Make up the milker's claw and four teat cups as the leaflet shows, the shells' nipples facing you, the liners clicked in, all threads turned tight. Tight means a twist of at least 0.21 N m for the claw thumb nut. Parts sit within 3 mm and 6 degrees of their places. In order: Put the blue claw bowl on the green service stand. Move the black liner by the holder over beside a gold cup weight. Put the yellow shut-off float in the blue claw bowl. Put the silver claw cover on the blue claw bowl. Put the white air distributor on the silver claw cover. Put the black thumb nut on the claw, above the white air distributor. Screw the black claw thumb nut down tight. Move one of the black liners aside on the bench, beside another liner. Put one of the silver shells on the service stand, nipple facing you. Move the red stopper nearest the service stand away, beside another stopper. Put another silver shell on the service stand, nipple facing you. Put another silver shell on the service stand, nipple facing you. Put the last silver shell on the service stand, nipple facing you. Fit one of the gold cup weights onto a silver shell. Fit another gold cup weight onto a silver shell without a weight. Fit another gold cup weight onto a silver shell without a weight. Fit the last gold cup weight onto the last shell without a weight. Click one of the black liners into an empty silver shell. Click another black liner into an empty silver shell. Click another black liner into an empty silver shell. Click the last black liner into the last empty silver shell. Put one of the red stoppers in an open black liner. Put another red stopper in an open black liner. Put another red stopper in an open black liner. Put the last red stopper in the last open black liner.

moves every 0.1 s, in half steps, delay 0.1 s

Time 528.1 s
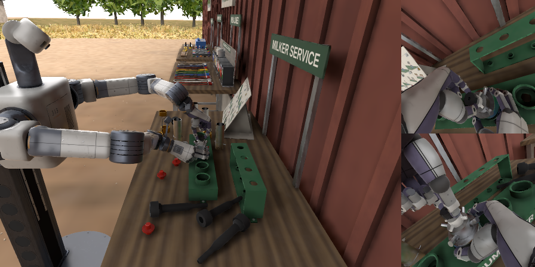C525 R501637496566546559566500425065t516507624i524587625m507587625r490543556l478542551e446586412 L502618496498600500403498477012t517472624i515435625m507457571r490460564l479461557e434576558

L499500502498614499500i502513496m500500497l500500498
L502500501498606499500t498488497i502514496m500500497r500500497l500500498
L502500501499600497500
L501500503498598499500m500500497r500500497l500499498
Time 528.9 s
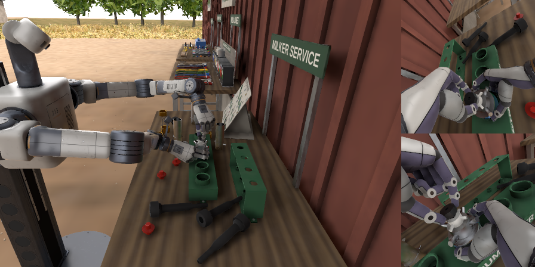C525 R501637496567546559566500425065t516507624i524587625m507587625r490543556l478542551e446586412 L502618496500600501466499594012t516472624i515434625m507456564r490459558l479459552e429584565

L502500501500612500500t498490497i502511497m500499499r500499499l500499499
L501502498498578499500t500496499i501504499m500499500l500499500
L501502498498532499500t500501500i500499500m500500501r500500501l500500501
L501502503500468500500t500503500i500497500r500501501l500501501e483504536
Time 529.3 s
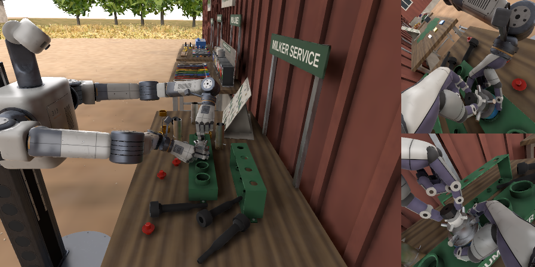C525 R501637495566546559566500425065t516507624i524587625m507587625r490543556l478542551e446586412 L502618496500600500526500596013t516473624i515434625m507456563r490458557l478458552e438583549

L501504503502416501500t499505500i499495500
Rt499531495i499486499m499485498 L499502502500394500500t499506500i500494500m500501504r500500502l501502502
L498500499498394499500i500495500m499500506r500500504l501501504
L501500498498398499500t499502500i500498500m499500506l500501503e461484561
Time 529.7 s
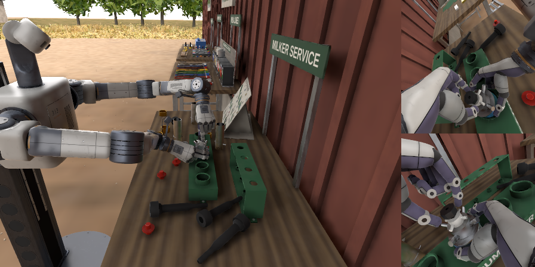C525 R501637496567546558566500425065t516507624i524587625m507588625r490543556l478542551e446586412 L502618496500600501472499596021t516478624i515428625m507457566r490459559l478460554e432584560

L501502498500400500500m500500506l500500502
L500500500500404500500i500501500m500500504r500500502l500500502
L498500499498402499500r500500502e498488504
L501500498498400499500r500500502
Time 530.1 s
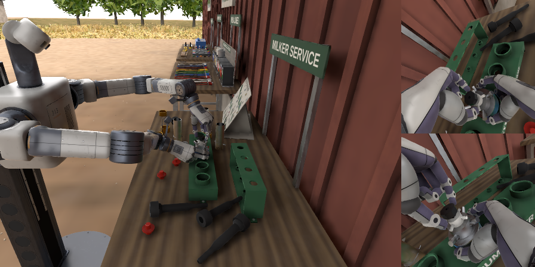C525 R501637496566546559566500425065t516507624i524587625m507588625r490543556l478542551e446586412 L502618496499600502418499557022t515479624i515427625m506457573r490459563l478461557e426580569

L503502499498394499500m500500501r500500502l500500502
L503500499500386500500r500500502
L503500499500380500500r500500502
L503500499500380500500t500498500i500503500l501500501e549486413
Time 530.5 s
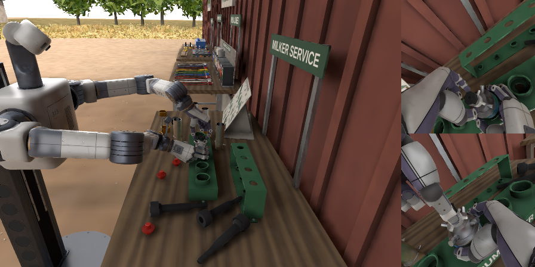C525 R501637496566546558566500425065t516507624i524587625m507588625r490543556l478542551e446586412 L502618496499600500401499485022t515479624i515427625m506457574r490460565l478461559e430579564

L502500501502380501500t500495500i500505500
Re499500502 L500500500501380503500i500505500e541474398
L498502499501412503500t500495500i500505500e527466424
L500498500502456501500t500499500i500505500
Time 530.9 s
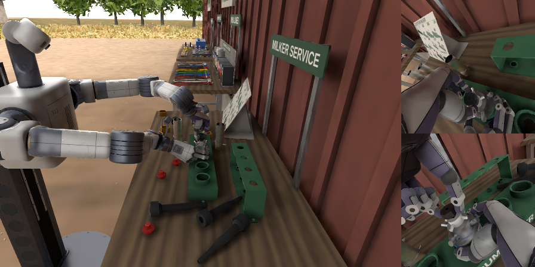C525 R501637496566546559566500425065t516507624i524587625m507588625r490543556l478542551e446586412 L502618496500600499443499418016t515475624i515431626m506457574r490460566l479461560e439576546

Lt500501500i500503500e504486486
Lt501495499i501505499l500500499
Lt501488497i501509497m500500497r500500497l500500497
Lt502483496i502513496
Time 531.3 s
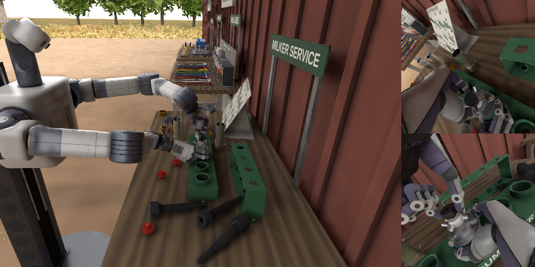C525 R501637496566546559566500425065t516507624i524587625m507588625r490543556l478542551e446586412 L502618496500600499452500412015t515475624i516434626m506457574r490460566l479461559e440572541

Lt501485496m500500497r500500497
L500498500500514500500m500500497r500500497l501499498e494484513
L500498500500556500500t500491498i500508498m500500497l501499498e483472545
L500500500499596502500t500494499i500506499m500500497r500500497l501499498
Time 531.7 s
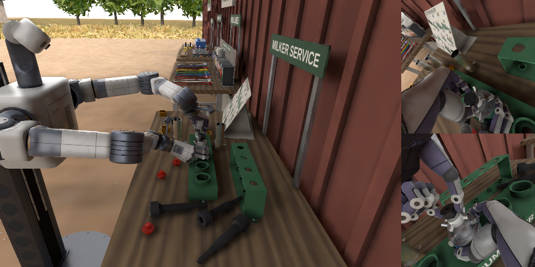C525 R501637496566546559566500425065t516507624i524587625m507588625r490543556l478542551e446586412 L502618496500600500445500416013t515473624i516434625m507457570r490460562l479460556e440571542

L499500502499614502500m500500497r500500497l500500498
L499500502498618499500t500492498i502508498m500500497l500500498
L500500500498622499500t499490498i502510498m500500497r500499497l500500498
L500500500498618499500t499489497i502512497l500499498e456520570
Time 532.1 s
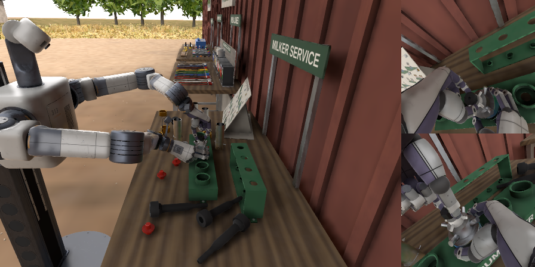C525 R501637496566546559566500425065t516507624i524587625m507588625r490543556l478542551e446586412 L502618496499600500402499479014t516474624i515433626m507457566r490460559l479460553e433570559

L502500501498610499500t499488497i502513496m500499498
L502500501498602499500t499487497i502515496r499499499l500499499
L502500501498596499500m500499498
L502500501498594499500m500499499r500499499
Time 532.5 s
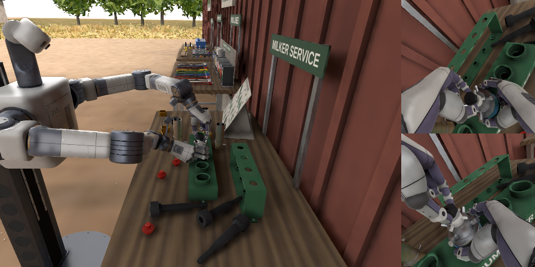C525 R501637496566546559566500425065t516507624i524587625m507588625r490543556l478542551e446586412 L502618496499600501414498552013t516473624i516434625m507456564r490458557l478458552e426574569

L502500501498594499500r500499499l500500499
L502498501500598500500e528536460
L502500501499602502500e538542438
L502500501499608502500
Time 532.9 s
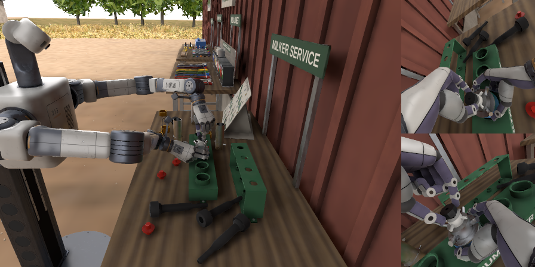C525 R501637496566546559566500425065t516507624i524587625m507588625r490543556l478542551e446586412 L502618496500600502465498594014t517473624i516434626m507455563r490457556l478458551e429580566

L500500500499614502500t498489497i501513496
L500500500499582502500t499495499i501505499
Rt498531495i499485499 Lt500501500i500499500
L502502501500472500500t500503500i501497500
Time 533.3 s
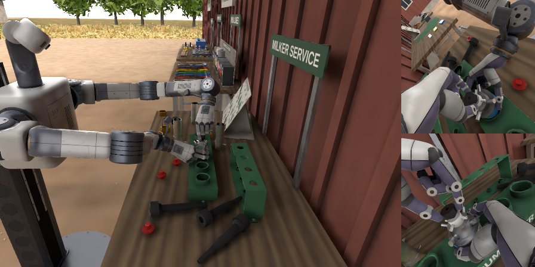C525 R501637496566546559566500425065t516507624i524587625m507588625r490543556l478542551e446586412 L502618496501600501527499596014t517473624i515433626m507455563r490457556l478458551e438582549

L500502500500420500500t500505500i501496500e462506582
L499502502500394500500t499506500i500495500m500501504r500500503l500501503
L497500501497392501500t499504500m500501506r500501504
L499500497497396501500t499502500i499498500m500500506r500502507l501502506
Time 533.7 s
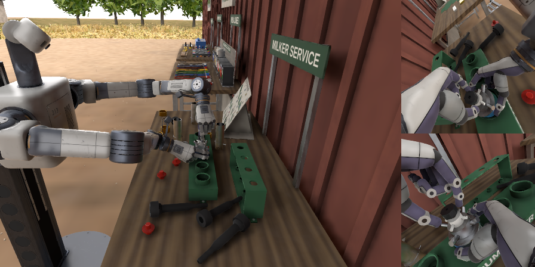C525 R501637496566546559566500425065t515507624i525587625m507588625r490543556l478542551e446586412 L502618496500600502474498597022t516479624i516428626m507456565r490458557l478459552e432583560

L501500498498402499500t499500500m500500506l500501504
L500500500500404500500m500500505r500500504l500500503
L500500500500402500500m500501504r500500502l500500502
L501500498498400499500i500501500r500500502
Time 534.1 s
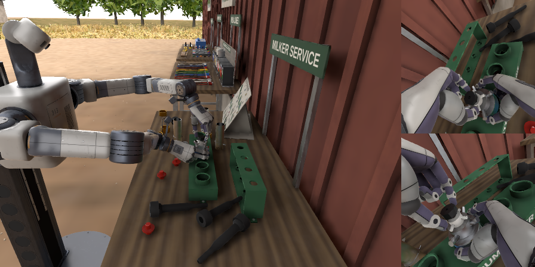C525 R501637496566546559566500425065t515507624i525587625m507588625r490543556l478542551e446586412 L502619496499600501419499558023t515480624i515427626m507456572r490459564l478460557e426580569

L501502498498394499500
L503500499500386500500r500500502l501500501
L503500499500380500500
L503500499500378500500t500498500i500502500l501500501
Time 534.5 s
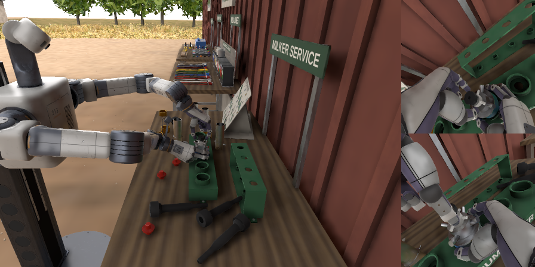C525 R501637496566546559566500425065t515507624i525587625m507588625r490543556l478542551e446586412 L502618496499600500401499487023t515480625i515427626m507457574r490459566l478460559e430577564

L502500501502378501500t500495500i500506500e550494402
Re500502500 L500502500501380503500t500495500e544474397
L498500499501408503500t500495500i500506500e529460419
L500498500502454501500t499495500i500506500
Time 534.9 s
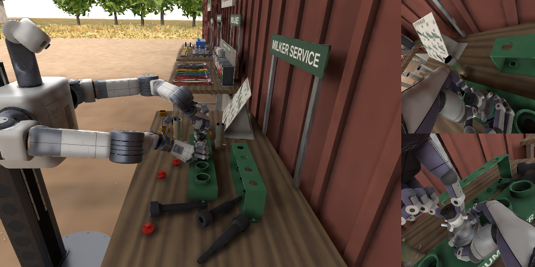C525 R501637496566546559566500425065t515507624i525587625m507588625r490543556l478542551e446586412 L502619496500600499442499419016t515475624i515432626m507457574r490459566l479461559e439575547

L501498503502514501500i500502500e496478509
L501500503501572503500t500497499i500505498
L499500502499608502500t501492498i501510497m500500498r500500498l500500499
L497502501500620500500t500486496i502515496m500500497r500500497l500500497
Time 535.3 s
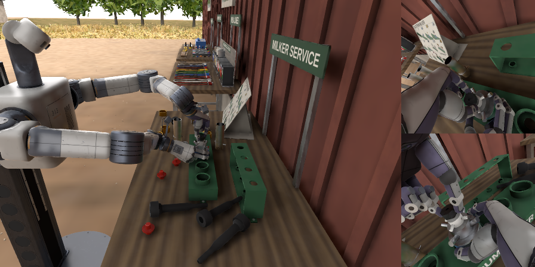C525 R501637496566546559566500425065t515507624i525587625m507588625r490543556l478542551e446586412 L502618496499600500427499432013t516474625i515434626m507457574r490459566l479461559e439570546

L499500502500622500500t500485496m500500497
L500500500500622500500t499485496i502515496m500500497r500500497
L499500502498614499500m500500497r500500497l501499498
L499500502498606499500m500500497l501499498
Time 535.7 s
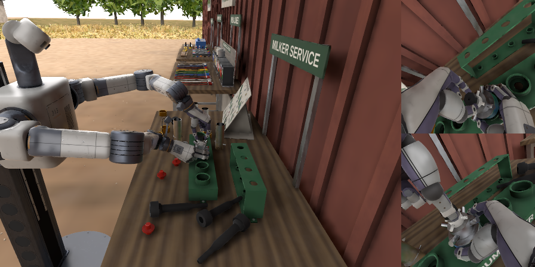C525 R501637496566546559566500425065t515507624i525587625m507588625r490543556l478542551e446586412 L502618496499600501400499508012t516473624i515435626m507456570r490459563l479460556e430573564

L501500503498600499500m500500497r500500497l501499498e484516526
L501500503498596499500i503516495m500500497l500500498
L501500503498594499500
L501500503500596500500m500500497r500499497l500500498
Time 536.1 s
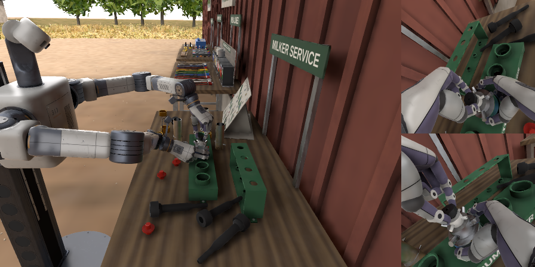C525 R501636496566546559566500425065t515507624i525587625m507588625r490543556l478542551e446586412 L501618496500600501428499569012t516472624i515435626m507456566r490459560l479459554e426576570

L504500502499602502500e535534448
L504500502499606502500
L502500501499612502500m500499499r499499498l500499499
Rt500531495i498485499 L500500500498604499500t499491497i501510497r500499499
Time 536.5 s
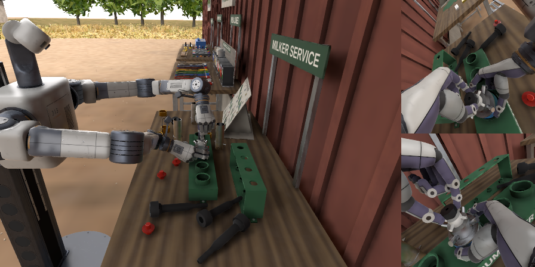C525 R501636496566546559566500425065t515507624i525587625m507588625r490543556l478542551e446586412 L502618496500600502490498599012t516472624i516435626m507456564r490458557l479459552e432582561

L500500500497566501500t500498500i500502500m500500501r500500501l500500501
L502500501499512502500t500502500i500499500m500501501l500501501
L503502504500450500500t500503500i501497500r500501501
L501502503500408500500t499506500i500493500m500500501
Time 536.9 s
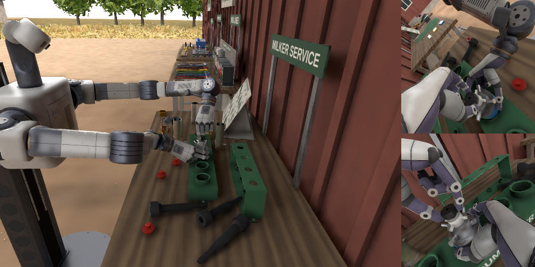C525 R501637496566546559566500425065t516507624i524587625m507588625r490543556l478542551e446586412 L502618496500600501521499598014t517474625i515433626m507456564r490458558l478459552e438582549

L499500502500392500500t499506500i500492500m500500505r500500503l501502502e447502595
L498500499498392499500t499504500i499494499m499500506r500500504l501502503
L499500497498398499500t499501500i499499499m499500506r500501503l500501505
L501500498498402499500m500500505r500500502l500500504
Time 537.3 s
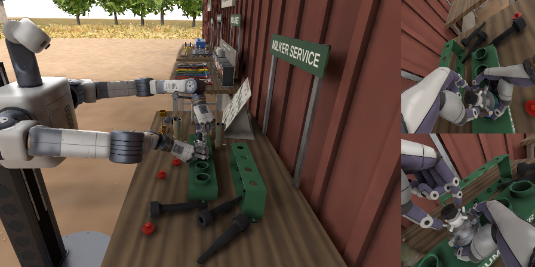C525 R501637496566546559566500425065t516507624i524587625m507588625r490543556l478542551e446586412 L502619496500600502451498587024t516480624i515425625m506457569r490459561l479461555e429582565

L501500498498402499500m500500504r500500502
L500502500500402500500i500501500r500500502l501500502
L501500498500400500500r500500502
L503500499500390500500r500500502
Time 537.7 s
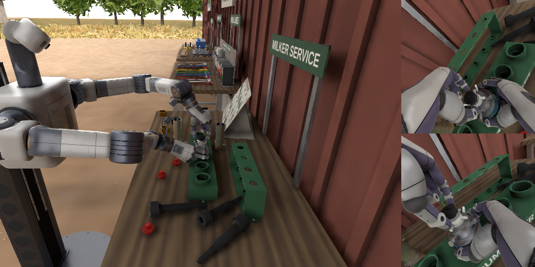C525 R501637496566546559566500425065t516507624i524587625m507588625r490543556l478542551e446586412 L501619496499600501407499537023t515479625i515426625m506457574r490459563l479461558e426579569

L503500499500384500500r500500502l500500501
L503500499500380500500
L502500501500378500500t500495500i500504500e548490410
Re500500500 L500500500500378500500e546486402
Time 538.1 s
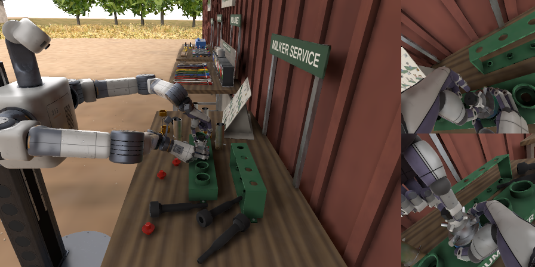C525 R501637496566546559566500425065t516507624i524587625m507588625r490543556l478542551e446586412 L502619496499600499409499459023t515479625i515426625m506457574r490459565l479461560e433577559

L500500500502386501500t500495500i500504500e537468402
L500500500501426503500t500495500i500504500e522462433
L500496500501468503500t499500500i500504500
Lt500501500i500504500
